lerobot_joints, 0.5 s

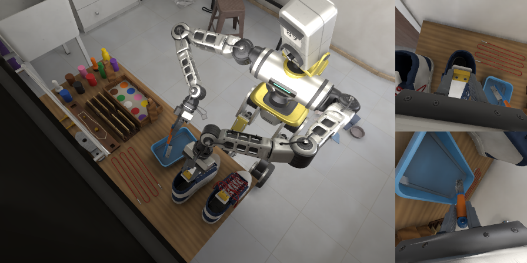R joints 55 81 -82 136 13 -56 -47, 435 -289 885, 79 0 -62, 48 62 62, 21. L joints 98 -5 -98 63 77 -73 65, 564 -93 962, 45 -5 -89, -12 -99 0, 35. Torso joints 374. Base. Camera 820 93 1859, -41 -27 -87, -62 78 5
{"right_j1.pos": 55.1, "right_j2.pos": 80.6, "right_j3.pos": -81.9, "right_j4.pos": 135.8, "right_j5.pos": 13.3, "right_j6.pos": -56.3, "right_j7.pos": -47.2, "right_grip.pos": 19, "left_j1.pos": 98.1, "left_j2.pos": -5.3, "left_j3.pos": -98.4, "left_j4.pos": 63.0, "left_j5.pos": 77.2, "left_j6.pos": -73.1, "left_j7.pos": 65.2, "left_grip.pos": 32, "t1.pos": 374.3, "forward.pos": 0.0, "left.pos": 0.0, "turn_left.pos": 0.0}

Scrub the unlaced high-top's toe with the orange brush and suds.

{"right_j1.pos": 51.3, "right_j2.pos": 80.1, "right_j3.pos": -83.4, "right_j4.pos": 134.8, "right_j5.pos": 5.2, "right_j6.pos": -54.9, "right_j7.pos": -42.4, "right_grip.pos": 0, "left_j1.pos": 98.1, "left_j2.pos": -5.3, "left_j3.pos": -98.4, "left_j4.pos": 63.0, "left_j5.pos": 77.2, "left_j6.pos": -73.2, "left_j7.pos": 65.2, "left_grip.pos": 0, "t1.pos": 374.4, "forward.pos": 0.0, "left.pos": 0.0, "turn_left.pos": 0.0}
